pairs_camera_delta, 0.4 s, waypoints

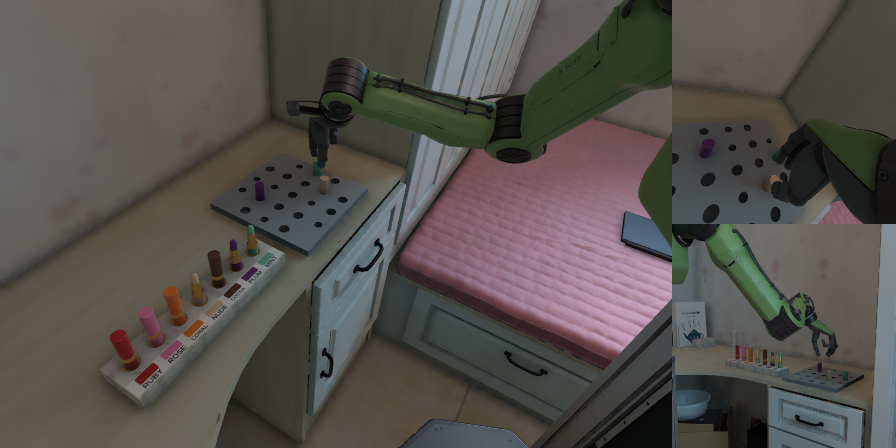R -33 -138 864, -7 74 66, -18 -66 73, 24, tips 15 27 124, 24 66 125, 7 67 125, -10 41 66. Camera 601, 6 -74 -67

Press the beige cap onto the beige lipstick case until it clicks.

position x=+12 y=+8 z=+38 rotation rx=-0.2 ry=+2.6 rz=+1.7 grip=+1 thumb thumb_x=+0 thumb_y=+1 thumb_z=+0 middle middle_x=+0 middle_y=+0 middle_z=+0 ring ring_x=+0 ring_y=+0 ring_z=+0
